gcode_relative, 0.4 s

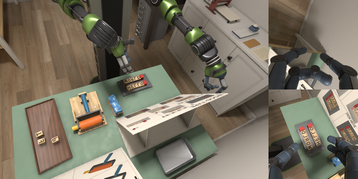R 302 -44 172, 31 43 -85, 92 -34 17, 66, tips 0 -42 146, 12 41 147, -12 41 147. L 570 301 146, 48 9 -87, 82 30 48, 8, tips 0 24 146, 12 -23 147, -12 21 97. Base. Camera 726 -272 719, -44 30 -85, 40 91 12

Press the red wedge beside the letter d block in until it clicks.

T1 G91 G1 X24.4 Y-95.5 Z1.2 A-13.0 B-6.7 C-2.9 S66.2
T2 G91 G1 X-0.3 Y-0.1 Z0.2 A0.0 B0.0 C0.0 S8.0
